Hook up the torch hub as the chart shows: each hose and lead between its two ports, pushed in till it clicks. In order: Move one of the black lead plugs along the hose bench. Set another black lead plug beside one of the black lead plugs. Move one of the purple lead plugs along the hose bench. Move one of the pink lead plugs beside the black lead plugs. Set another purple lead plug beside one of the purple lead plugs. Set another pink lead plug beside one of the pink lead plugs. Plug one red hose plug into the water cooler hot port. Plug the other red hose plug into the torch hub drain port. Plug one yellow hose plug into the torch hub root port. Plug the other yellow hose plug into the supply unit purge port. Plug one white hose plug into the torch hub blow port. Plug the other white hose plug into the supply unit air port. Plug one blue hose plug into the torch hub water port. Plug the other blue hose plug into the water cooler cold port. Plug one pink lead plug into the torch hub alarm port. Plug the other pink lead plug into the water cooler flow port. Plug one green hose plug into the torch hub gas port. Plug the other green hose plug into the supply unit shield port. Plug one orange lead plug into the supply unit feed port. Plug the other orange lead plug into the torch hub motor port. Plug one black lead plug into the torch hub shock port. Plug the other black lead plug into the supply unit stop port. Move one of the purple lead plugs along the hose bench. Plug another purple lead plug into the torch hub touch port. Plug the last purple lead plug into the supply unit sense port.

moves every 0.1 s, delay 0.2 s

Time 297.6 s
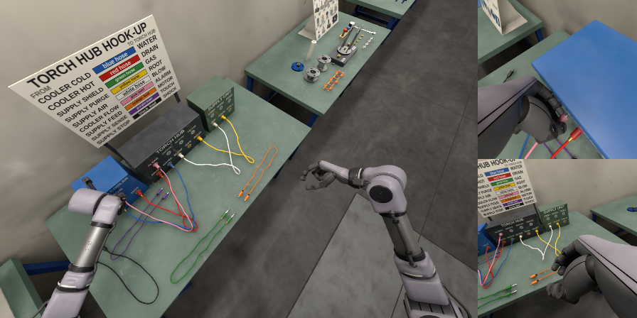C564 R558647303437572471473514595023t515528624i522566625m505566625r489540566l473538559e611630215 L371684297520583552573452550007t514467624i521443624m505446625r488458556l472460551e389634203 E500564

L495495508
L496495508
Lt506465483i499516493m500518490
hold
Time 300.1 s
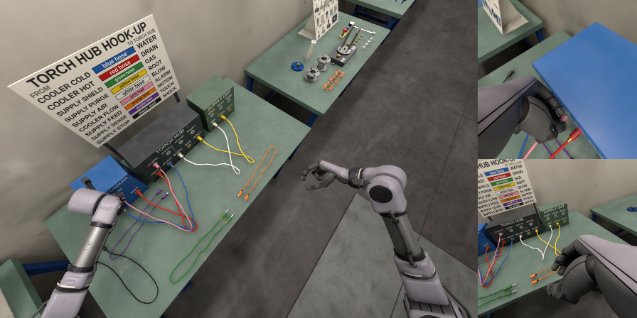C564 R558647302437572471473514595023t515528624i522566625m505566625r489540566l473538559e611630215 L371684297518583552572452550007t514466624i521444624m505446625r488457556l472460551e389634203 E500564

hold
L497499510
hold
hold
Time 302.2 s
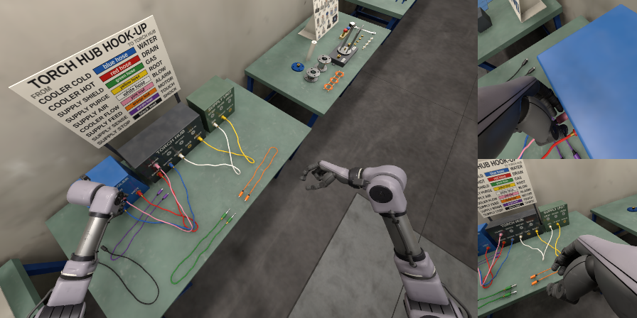C564 R558647303437572472473514595023t515528624i522566625m505566625r489540566l473538559e611630215 L373685296521586547556450566021t515471624i522435625m505435625r489460566l473462559e389635209 E500564

Lt500496500i499506500m500504500
Lt500496500i499505500m500504500
Lt500496500i499506500m500504500
Lt500501500i500501499m500504500
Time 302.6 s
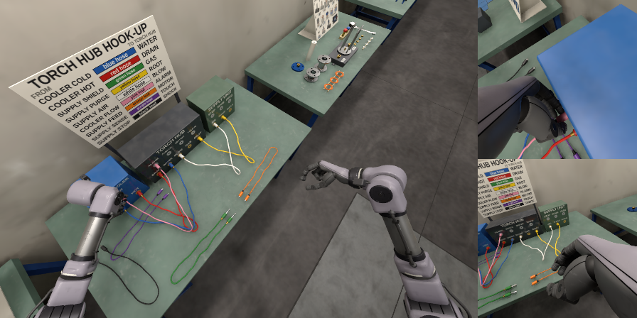C564 R558647303437572472473514595023t515528624i522566625m505566625r489540566l473538559e611630215 L373685296521586547556450566012t515467625i521441626m505440625r489460566l473462559e389635209 E500564

Lm500505500
Li500500499
Lm500502500
Lt501488497i500506499m500504498r500500499l500500499
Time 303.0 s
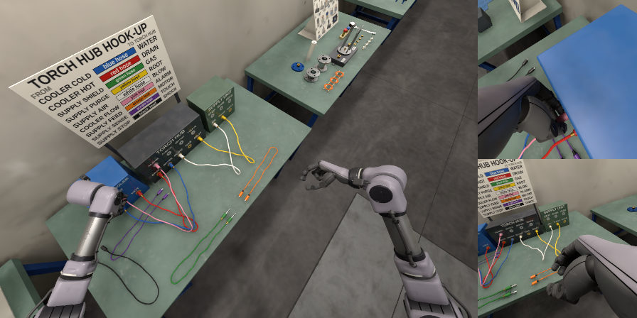C564 R558647303437572472473514595023t515528624i522566625m505566625r489540566l473538559e611630215 L373685296521586547556450566011t515469625i522441625m505444625r489460566l473462559e389635209 E500564

L500499501t502480494i499509497m500507496r500500497l500500497
L498497503t502480493i499510496m500508495
L496496504501500501500t503478491i499512495m500510494r500500497
L495496505t504475490i499514495m500512494r500500497l500500498
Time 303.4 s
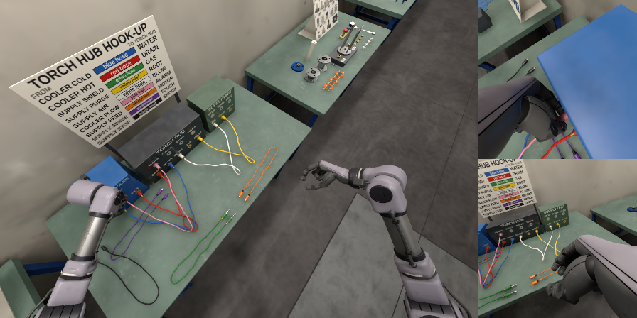C564 R558647303437572472473514595023t515528624i522566625m505566625r489540566l473538559e611630215 L373684296521586547556450566007t514465624i521442625m505444625r489460563l473462557e389635209 E500564

L495496506t504473488i499516493m500513493l500500498
L494495506t505470486i499518492m500515492r500500497l500500498
L494495507t506467483i498520491m500517491r500499497l500499498
L496495507l500499498
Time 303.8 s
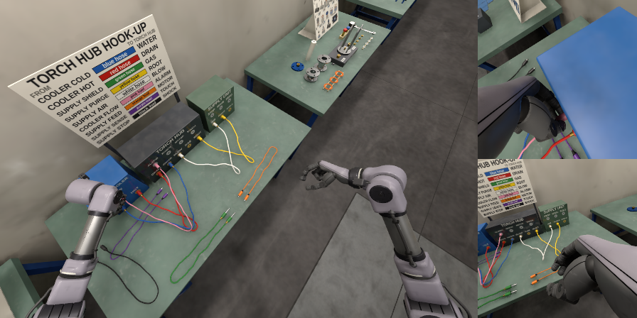C564 R558647303437572472473514595023t515528624i522566625m505566625r489540566l473538559e611630215 L373684297521586547556450566006t514464624i521442625m505444625r489460560l473462554e389634210 E500564

L498496506502500502500r500499498l500499498
L497496506t506468484r500499498l500499498
hold
L497495506
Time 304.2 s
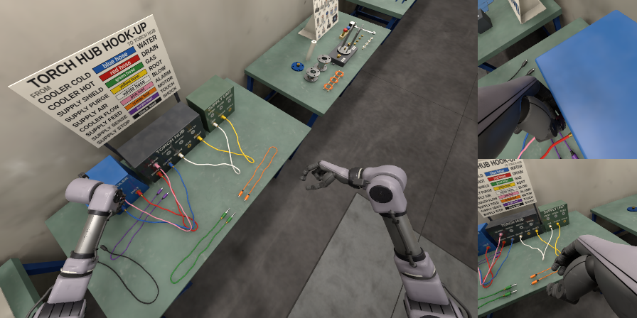C564 R558647303437572471473514595023t515528624i522566625m505566625r489540566l473538559e611630215 L372684297520586547556450566006t514464623i521441625m505444625r488459557l472461552e389635211 E500564

Lr500499499l500499499
L497496505501500500500t504475489i499516493m500513493
L498498503t501491497i500506498m500505498
L499500501500500499500t500501500i500499500m500499500r500501501l500501501
L499500500
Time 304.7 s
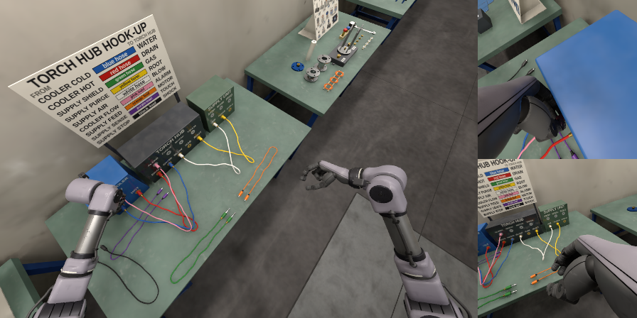C564 R558647303437572472473514595023t515528624i522566625m505566625r489540566l473538559e611630215 L372684297521586547556450566007t514464623i522441625m505444625r488457556l472459551e389634210 E500564

Li500499500
L499499500t500500499m500499500
L501496498t500502500i500497500m500497500
L507487490500503501500t500506500i501494500m500492500r500501503l500501502
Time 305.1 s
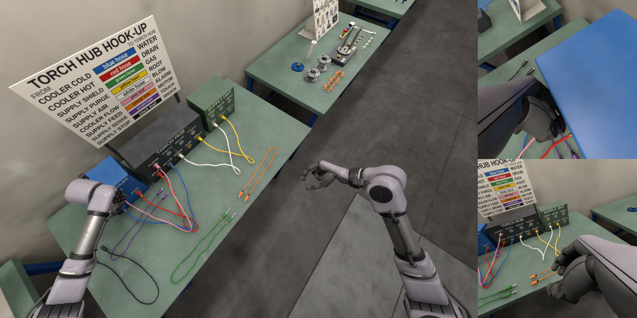C564 R558647303437572472473514595023t515528624i522566625m505566625r489540566l473538559e611630215 L372684297521586547556450566011t514466624i522439626m505442625r488458557l472461552e389634210 E500564

L514480482500506502500t501506501i500495500m500492500r500501505l500501504
L522478482501512503500i500498500m500495500r500501506l500501505
L527480487501519504500m500499500r500501506l500501505
L525483496502523505500l500501504
